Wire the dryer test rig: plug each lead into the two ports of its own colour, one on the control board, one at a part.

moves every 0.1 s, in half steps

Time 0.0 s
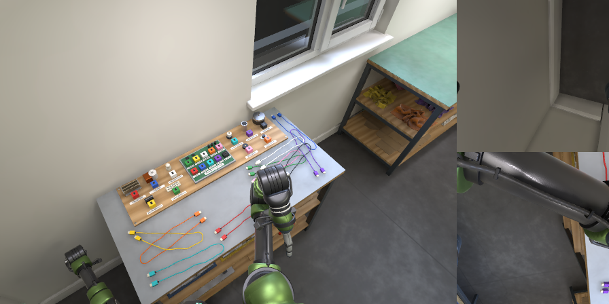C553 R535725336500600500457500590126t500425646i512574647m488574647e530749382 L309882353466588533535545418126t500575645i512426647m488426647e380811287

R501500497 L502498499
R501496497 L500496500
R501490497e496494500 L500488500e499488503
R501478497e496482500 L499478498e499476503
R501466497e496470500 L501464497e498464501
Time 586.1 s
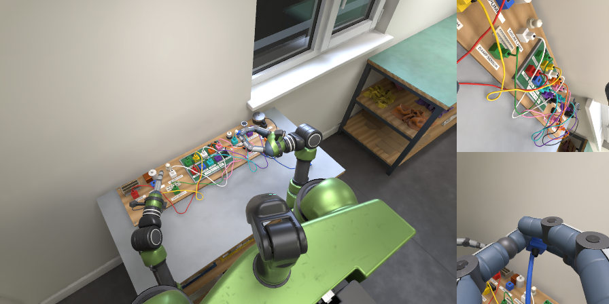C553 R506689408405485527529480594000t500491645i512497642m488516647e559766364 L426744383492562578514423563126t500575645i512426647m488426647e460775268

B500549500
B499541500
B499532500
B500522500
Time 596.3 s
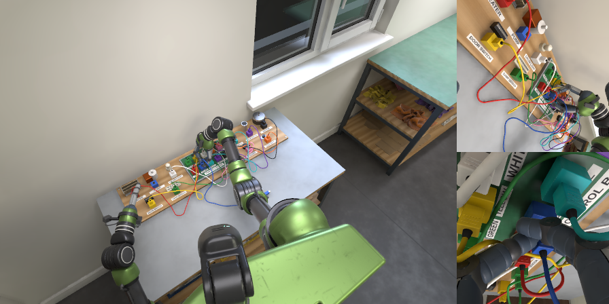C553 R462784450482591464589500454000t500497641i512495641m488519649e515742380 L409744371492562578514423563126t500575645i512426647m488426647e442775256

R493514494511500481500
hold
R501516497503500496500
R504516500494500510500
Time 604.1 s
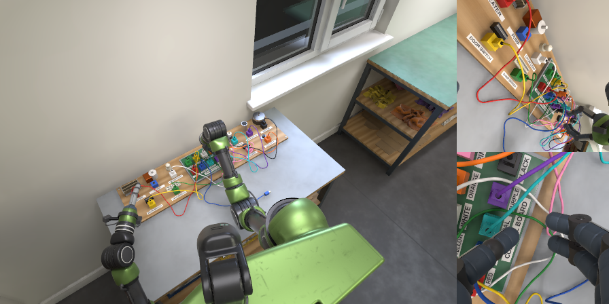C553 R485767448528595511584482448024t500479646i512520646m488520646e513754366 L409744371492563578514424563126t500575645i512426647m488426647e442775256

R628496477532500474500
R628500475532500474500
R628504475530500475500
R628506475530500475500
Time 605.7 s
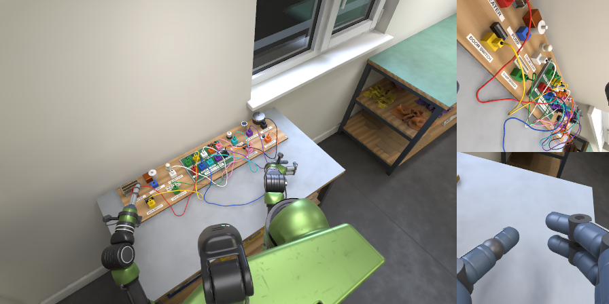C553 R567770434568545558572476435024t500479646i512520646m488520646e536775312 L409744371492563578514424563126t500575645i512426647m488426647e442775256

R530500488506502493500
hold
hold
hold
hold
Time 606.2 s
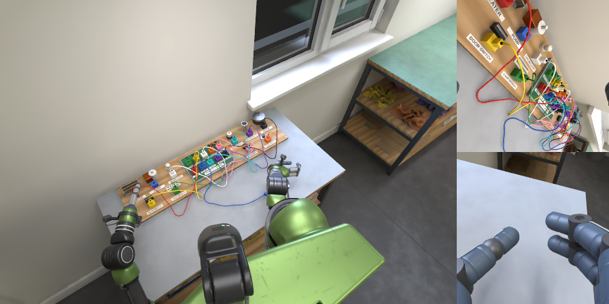C553 R569770433569543558571475434024t500479646i512520646m488520646e536775310 L409744371492563578514424563126t500575645i512426647m488426647e442775256

B500504500
B500516500
B500531500
B501545500
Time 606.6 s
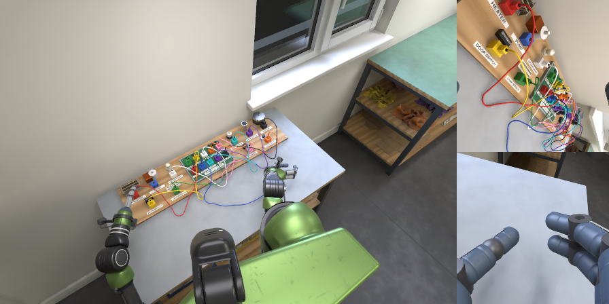C553 R563771429569543558571475434024t500479646i512520646m488520646e531775306 L403744367492563577514424563126t500575645i512426647m488426647e437775252

B501553500
B501555500
B500549500
B500537500
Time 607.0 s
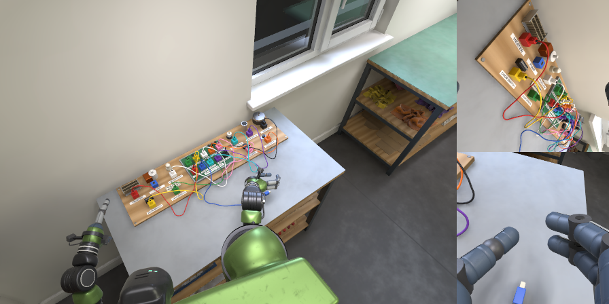C553 R542769415570543558571475434024t500479646i512520646m488520646e512775294 L382744354492562578513423563126t500575645i512426647m488426647e418775240

B500521500
hold
hold
hold
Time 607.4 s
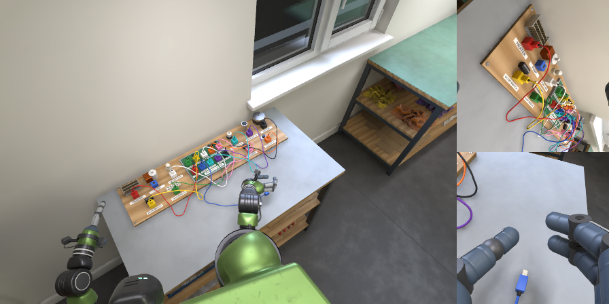C553 R541770415569543558571475434024t500479646i512520646m488520646e508775291 L381744353492563578514424563126t500575645i512426647m488426647e414775237

hold
hold
hold
hold
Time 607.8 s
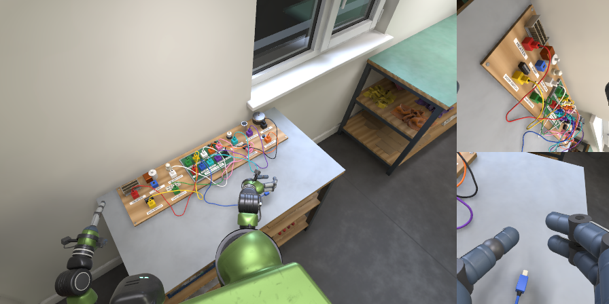C553 R541770414569543558571475434024t500479646i512520646m488520646e508775291 L380744352492562578514423563126t500575645i512426647m488426647e414775237

hold
hold
R497528495
R494556492
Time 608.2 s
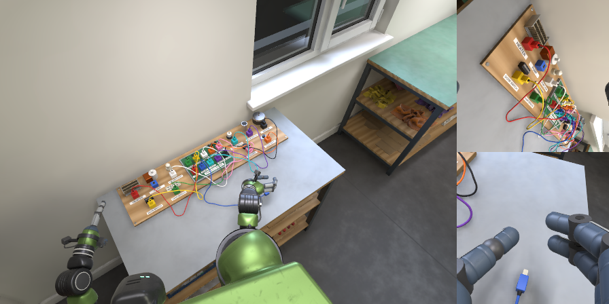C553 R541772414569543558571475434024t500479646i512520646m488520646e508775291 L381744353492563578514424563126t500575645i512426647m488426647e414775237

R492578488
R492584488502498499500
R491586486
R492584488
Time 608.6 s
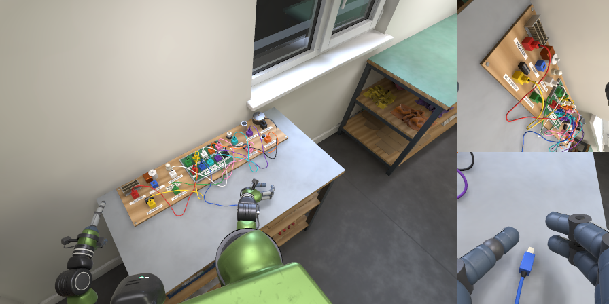C553 R539786412569542558571475434024t500479646i512520646m488520646e508775284 L381744353492563578514424563126t500575645i512426647m488426647e414775237

R495570489
R497554495
R498536496
R499524498
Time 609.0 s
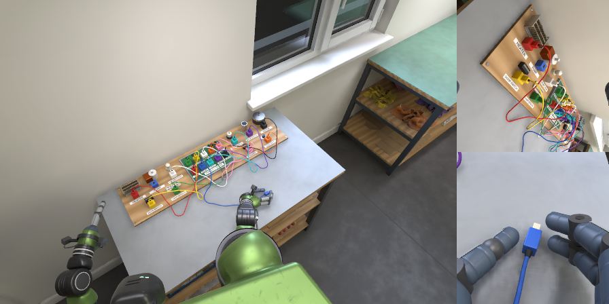C553 R539796412569542559571475434024t500479646i512520646m488520646e507775282 L381744353492563578514424563126t500575645i512426647m488426647e414775237

R499516498
hold
R501506497
hold
hold
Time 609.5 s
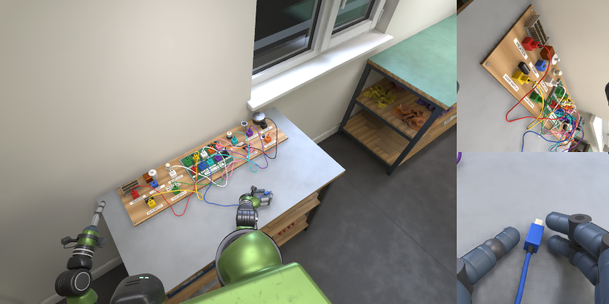C553 R539797412569542559571476434023t500480645i512520646m488520646e507775281 L381744353492562578514424563126t500575645i512426647m488426647e414775237

Rt500504500i500496500m500497500
R501504497m500496500
Rt500505500i500496500
Rt500505500i500495500m500496500
Rt500505500m500495500
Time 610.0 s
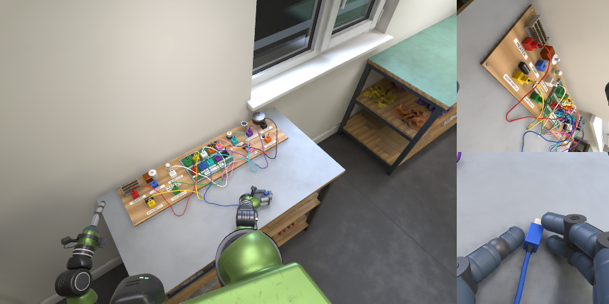C553 R539797412569542559571475434015t500485645i512515646m488519647e507775281 L381744352492562578514424563126t500575645i512426647m488426647e414775237

Rt500505500i500495500
Rt500505500i500495500m500494500
Rt500505500i500495500
Rt500505500i500495500m500493499
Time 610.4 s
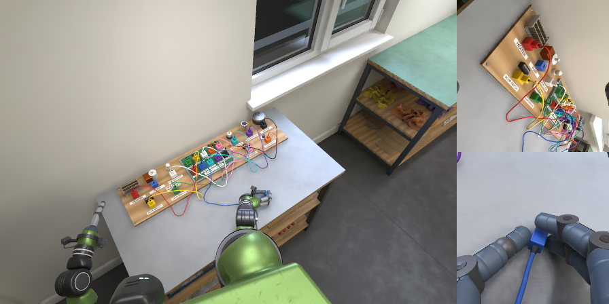C553 R539797412569542559571475434006t500490645i512510647m488518648e508775281 L380744352492562578514424563126t500575645i512426647m488426647e414775237

Rt500499500i500495500m500498499
Rt500506497i500496498m500492497
Rt500521488i500485492m500480491
Rt500533477i500476485m500469485
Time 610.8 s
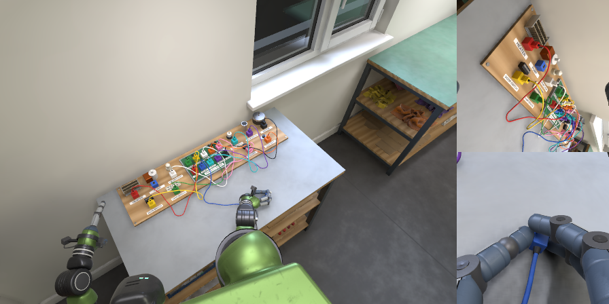C553 R539797412569542559571475434000t500495644i512504645m488518647e507775281 L381744353492562578514424563126t500575645i512426647m488426647e414775237

Rt500532476i500476484m500465481
Rt500528479i500478486m500464481
Rt500526481m500463480
hold
Ri500481488
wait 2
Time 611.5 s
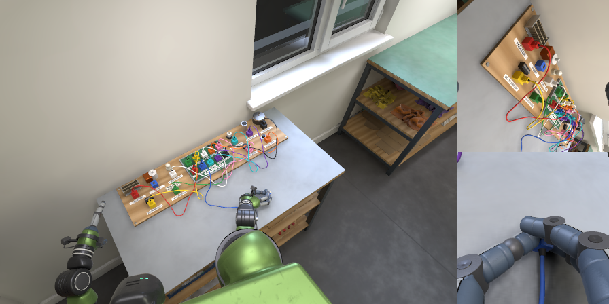C553 R539797412569542559571475434000t500498641i512498642m488518647e508775281 L381744353492562578514424563126t500575645i512426647m488426647e414775237

R503496501502500508500
R503486505502502514500
R501468511503502525500t500525482m500462479
R497452517506500531500t500524484i500484489m500464480
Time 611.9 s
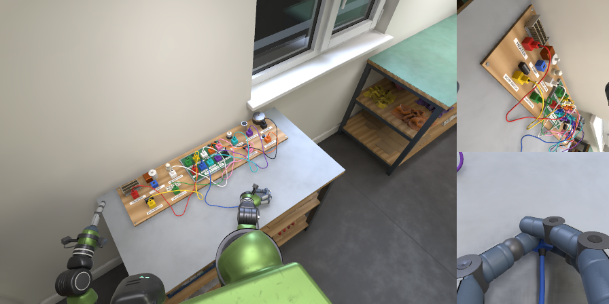C553 R539794413566547559572483433000t500498641i512498642m488518647e507775283 L381744353492563578514424563126t500575645i512426647m488426647e414775237

R491442522510496535500t500519489i500488492m500468483
R484438527514492535500t500514493i500492495m500472486
R476440533521490534500t500508497i500496498m500476490
R469442537523488531500t500508497i500496498m500478490
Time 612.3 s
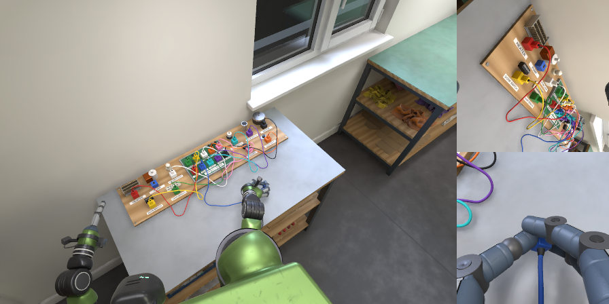C553 R535785418552554566577504436000t500497643i512500643m488518647e507775287 L381744353492562578514424563126t500575645i512426647m488426647e414775237

R466444540529490528500
R463448539531490528500
R462452538533492524500
R464452537535496523500
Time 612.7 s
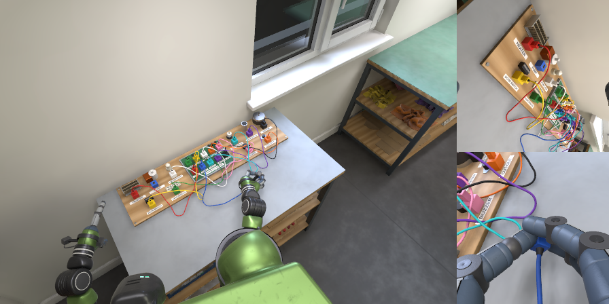C553 R529776426540549577578526443000t500496643i512500643m488517647e508775289 L381744353492563578514424563126t500575645i512426647m488426647e414775237

R464454532536500520500
R464456528536502520500
R461460521538504520500
R460460514538508520500
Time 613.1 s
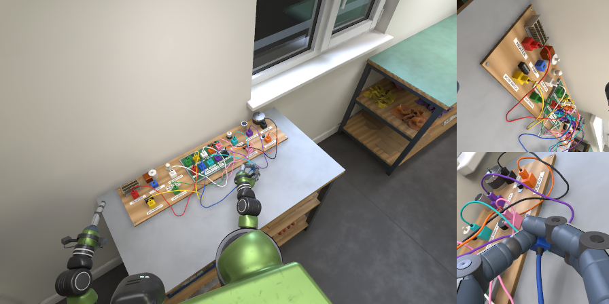C553 R522768431536536586572547450000t500496643i512500643m488517647e508775290 L381744353492563578514424563126t500575645i512426647m488426647e414775237

R453460504538510520500
R452460496535510519500
R455464488530510517500
R462472485522508514500
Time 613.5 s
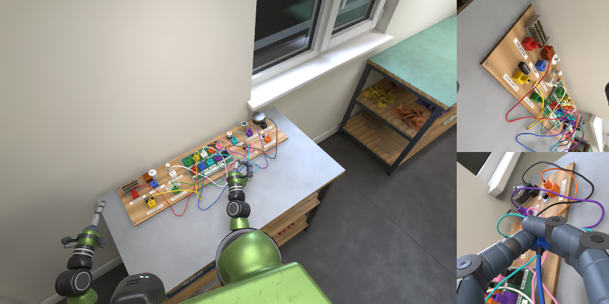C553 R515762431539523589564564456000t500496643i512500643m488517647e508775288 L381744353492563578514424563126t500575645i512426647m488426647e414775237

R465476483519506511500
R465474481518504509500
R451466470522506514500
R433458456527506520500
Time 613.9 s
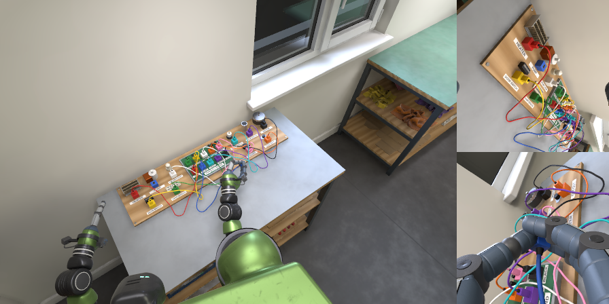C553 R508757427541516590557573461000t500496643i512500643m488517647e509775286 L381744353492563578514424563126t500575645i512426647m488426647e414775237

R417452442527508529500
R410452432523506535500
R408460431514506540500t500512495i500493496m500475488
R407466434506504541500t500515492i500490494m500472486
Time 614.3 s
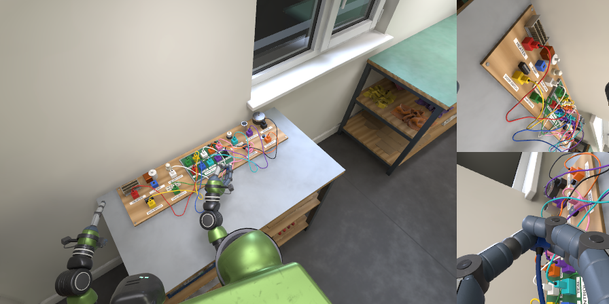C553 R493750416541513590539587470000t500496643i512500643m488517647e512775284 L381744353492563578514424563126t500575645i512426647m488426647e414775237

R402474442496502544500t500519489i500487492m500469484
R398478449489498543500t500522486i500484490m500467482
R393478456485496543500t500524484i500484489m500465480
R391476461481494540500t500518490i500488493m500469484
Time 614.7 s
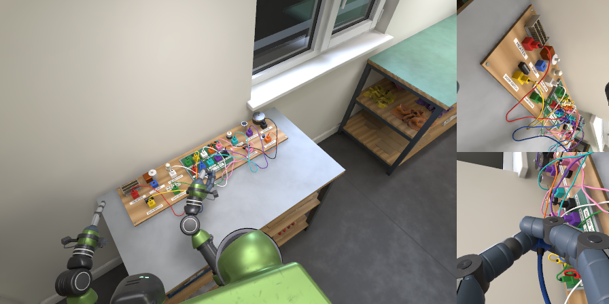C553 R475746408535528589517592465000t500497642i512498642m488517647e512775289 L381744353492563578514424563126t500575645i512426647m488426647e414775237

R389476466479492541500t500512494i500493496m500473486
R391478472479492539500t500507498i500497498m500476489
R395484479476494538500
R399488488475496536500
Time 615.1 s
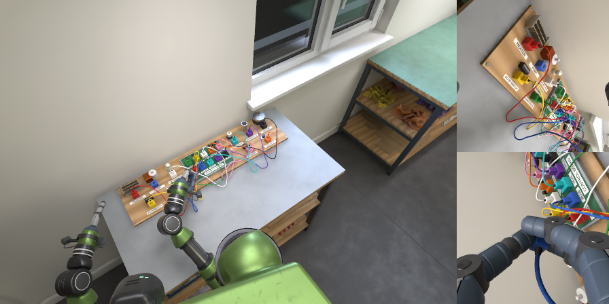C553 R456744403524546586497588453000t500495644i512499643m488516647e503775298 L381744353492563578514424563126t500575645i512426647m488426647e414775237

R404498499472496535500t500510495m500478489
R409506510472498535500
R412516520470498534500
R413522530470498534500
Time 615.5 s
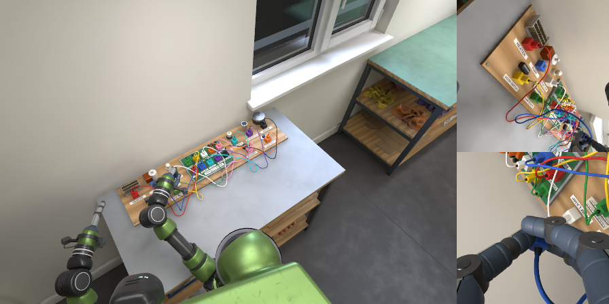C553 R440746405512563577481577439000t500495644i512499643m488516647e489772307 L381744353492563578514424563126t500575645i512426647m488426647e414775237

R414528538469498532500t500513494i500493496m500476488
R415534545469498532500t500517491i500490494m500473486
R419540549468498535500t500520488i500488492m500470484
R422544550470498534500t500524486i500485491m500467482
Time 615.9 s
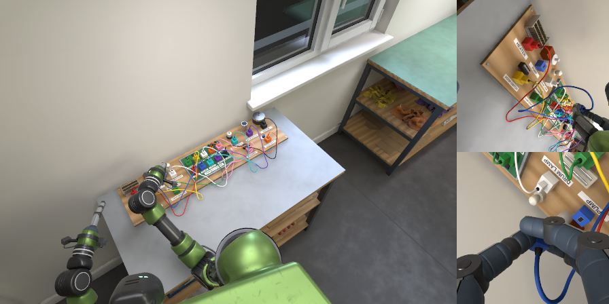C553 R425752413497577564469560426000t500496643i512498642m488516647e478767317 L380744353492563578514424563126t500575645i512426647m488426647e414775237

R429552551470498534500t500526483i500483489m500465479
R436560548470498534500t500528481i500482488m500463477
R449572542469500532500
R459580535469500532500t500527482
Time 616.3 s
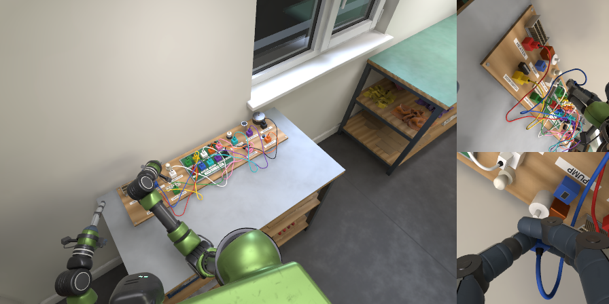C553 R414764421481585549459538417000t500497643i512496641m488516647e473763325 L380744353492563578514424563126t500575645i512426647m488426647e414775237

R471582527469502528500
R482578517470502525500
R490564511476504520500
R496550506483504515500
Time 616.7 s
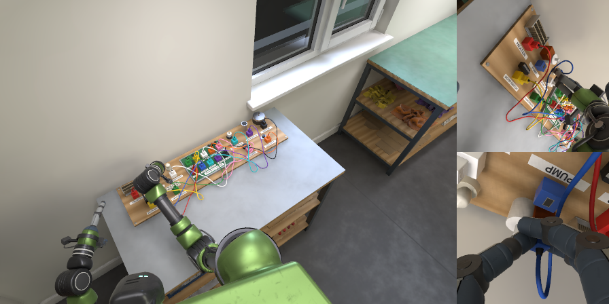C553 R410777424470589535454518413000t500497643i512496641m488516647e474761330 L381744353492563578514424563126t500575645i512426647m488426647e414775237

R499530503489502510500t500524485i500486490m500464479
R500514500t500519490i500490494m500468483
Rt500513494i500494496m500472486
R502500499t500508498i500498499m500477489
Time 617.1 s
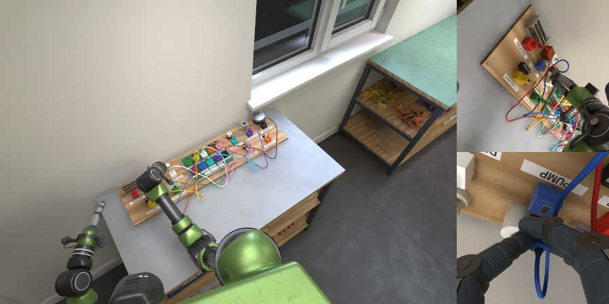C553 R410780424467589532453514413000t500496644i512497642m488516647e474761330 L381744353492562578514424563126t500575645i512426647m488426647e414775237

Rt500508497
Rt500509496
Rt500517491m500483494
hold
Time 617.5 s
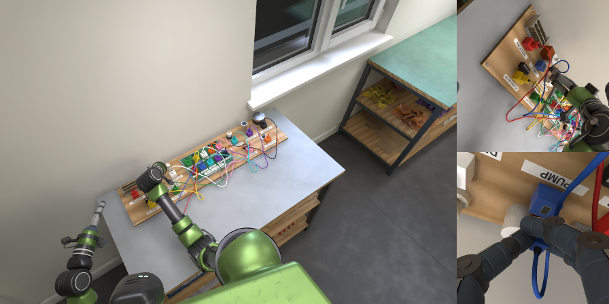C553 R410780424467589532453514413000t500496644i512498643m488517647e475761330 L381744353492563578514424563126t500575645i512426647m488426647e414775237

R499504498501496497500
R497510499503490492500
R495516498504484489500
R495518498505482487500
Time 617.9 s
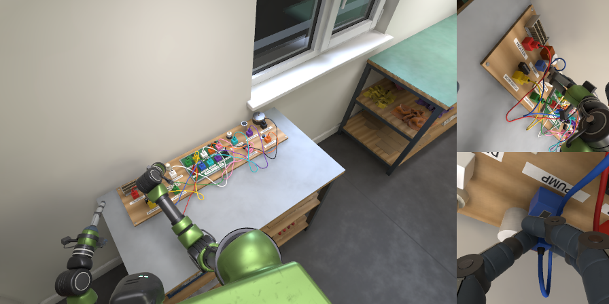C553 R409782424469590531459517410000t500497643i512499643m488518648e474761330 L381744353492563578514424563126t500575645i512426647m488426647e414775237

R495516498504486489500
R497514499
R499512498502496499500
R502510499
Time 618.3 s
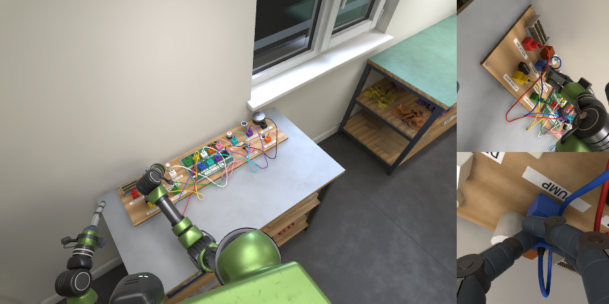C553 R409784424471591531464520409000t500497643i512499643m488518648e475761330 L381744353492563578514424563126t500575645i512426647m488426647e414775237

R502510499
R502510499t500516490i500492496m500477491
R502512499t500520487i500489494m500474489
Rt500523484i500486492m500471487
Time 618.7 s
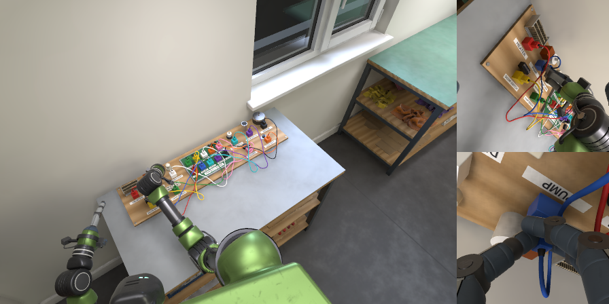C553 R408785424470590531464520409000t500498642i512499643m488518648e475761329 L381744352492562578514423563126t500575645i512426647m488426647e414775237

Rt500526482i500484490m500468485
Rt500528479i500482488m500465482
Rt500529477i500481487m500463481
hold
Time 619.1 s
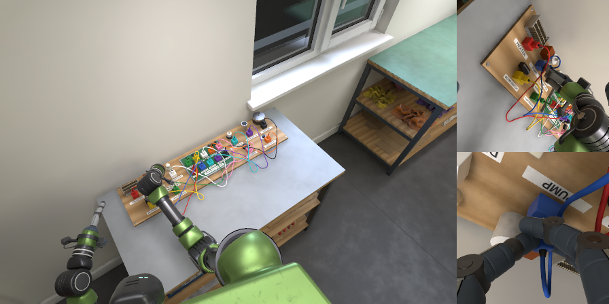C553 R408785424470590531464520409000t500499641i512497642m488518648e475761329 L381744352492562578514423563126t500575645i512426647m488426647e414775237

hold
R501500497
R501492497
R498490501
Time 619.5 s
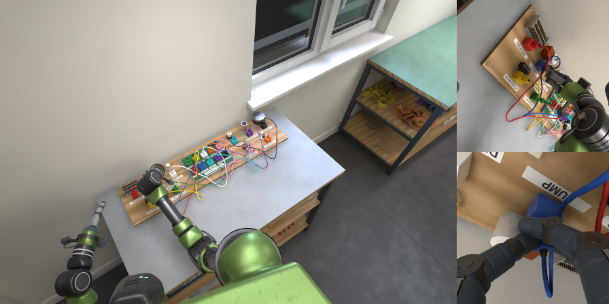C553 R408785424471591531464519409000t500499641i512496641m488519648e475761330 L380744353492563578514424563126t500575645i512426647m488426647e414775237

R496490502
Rt500525483i500486492m500467484
R499496498t500520488i500490495m500471487
Rt500515492i500494497m500475490
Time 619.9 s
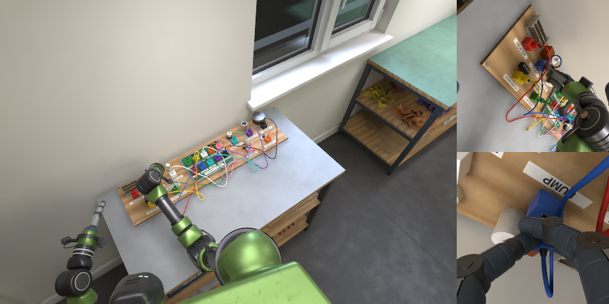C553 R408784425471591531464520409000t500499642i512497642m488519648e474761330 L381744353492562578514424563126t500575645i512426647m488426647e414775237

Rt500512494i500497498m500479492
hold
hold
R502496499
R502494499
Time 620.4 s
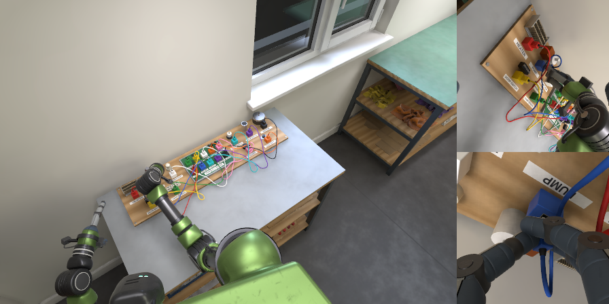C553 R408784425471591531464520409000t500498642i512498642m488519648e474761330 L381744353492563578514424563126t500575645i512426647m488426647e414775237

R502496499496500506500
R503500501493502512500
R505502502490502516500
R506504504488502517500
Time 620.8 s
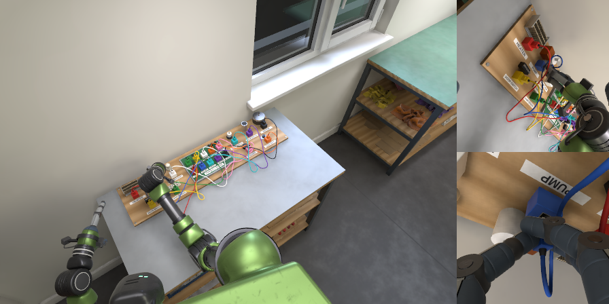C553 R408784425465590527463513408000t500498642i512498642m488519648e475761331 L381744353492562578514424563126t500575645i512426647m488426647e414775237

R505504502
R502506499
R502506499499500503500
R501508497
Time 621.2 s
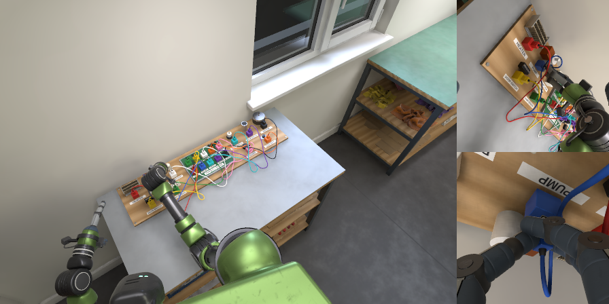C553 R408785425462589525462509408000t500498642i512498642m488519648e476761331 L381744353492563578514424563126t500575645i512426647m488426647e414775237

R502510499
R502510499
Rt500516491i500492496m500476490
Rt500519488i500490494m500473488
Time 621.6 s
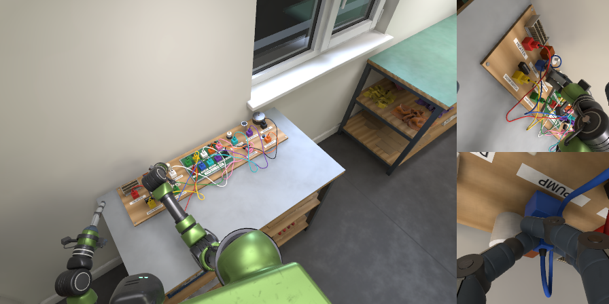C553 R408786425461589525462509408000t500499642i512498642m488519648e476761331 L381744352492562578514423563126t500575645i512426647m488426647e414775237

Rt500522485i500487493m500470486
Rt500525482i500485491m500467484
R504506498t500527479i500482488m500464481
Rt500529478i500482488m500463480
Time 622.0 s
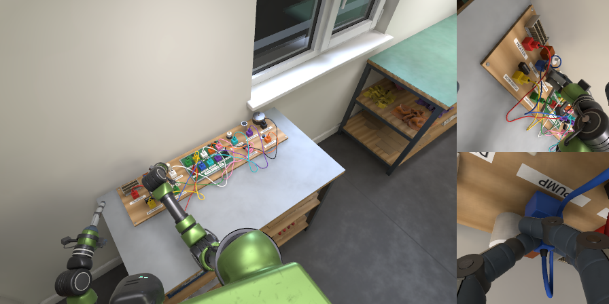C553 R408786425461589525462509408000t500500641i512497641m488519648e476761331 L381744352492562578514424563126t500575645i512426647m488426647e414775237

R504510498497500504500t500528478
R506514499494500512500
R509518500493500519500
R509520500493500523500
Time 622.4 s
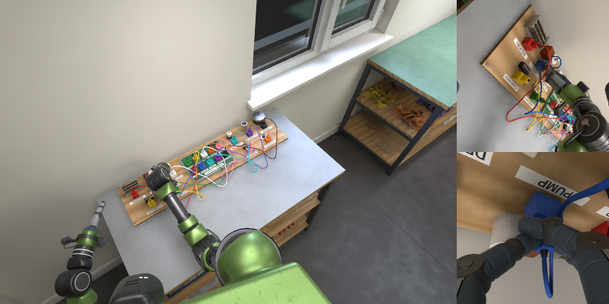C553 R409786425454586523461504408000t500500641i512496641m488519648e478762331 L381744352492562578514423563126t500575645i512426647m488426647e414775237

hold
R503518496501500502500
R497516495508500485500
R494516492516500473500
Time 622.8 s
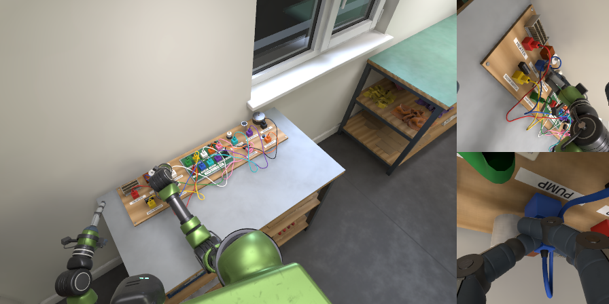C553 R409787425453585525461505408000t500500641i512496641m488519648e480763330 L381744352492562578514423563126t500575645i512426647m488426647e414775237

R494518492518500472500
R497520493512500479500
R500518496503500492500
R504522498493500508500
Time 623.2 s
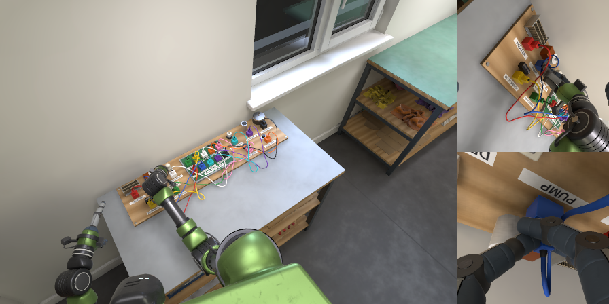C553 R408787425461587530462514409000t500500641i512496641m488519648e478763329 L381744352492562578514423563126t500575645i512426647m488426647e414775237

R507524501484500518500
R510524502481500525500
R508522503483500519500
R506520499491500509500
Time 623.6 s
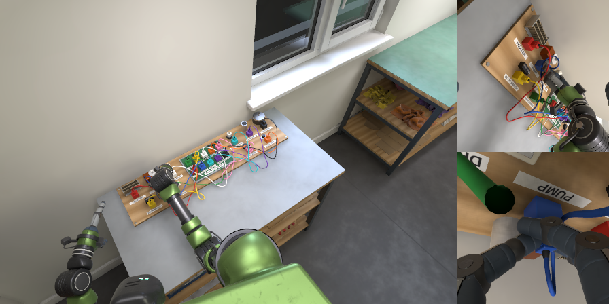C553 R409788425449583522461501408000t500501640i512496641m488520648e480763330 L381744352492562578514423563126t500575645i512426647m488426647e414775237

R500520496502500490500
R497518493513500476500
R494518492517500470500
R494520492514500473500
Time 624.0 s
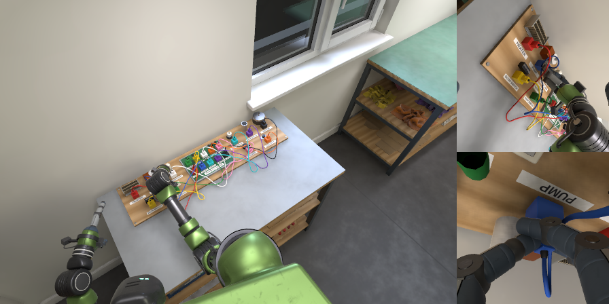C553 R408788425458586528462511408000t500500640i512495640m488519647e479763329 L381744352492562578514423563126t500575645i512426647m488426647e414775237

R497524495505500487500
R503526496495500503500
R504526500490500511500
R504526500491500509500
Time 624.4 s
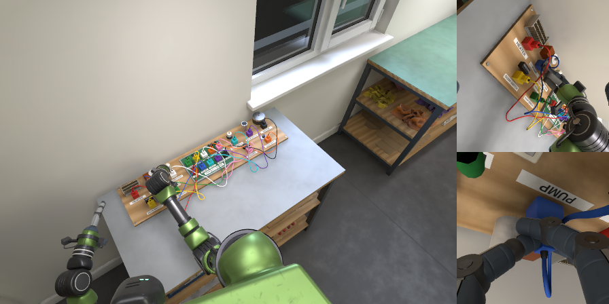C553 R408788425456585527461509408000t500500640i512495640m488519647e479763329 L381744352492562578514423563126t500575645i512426647m488426647e414775237

R504524498
hold
hold
R501514497
R501508497t500527480i500485490m500465483
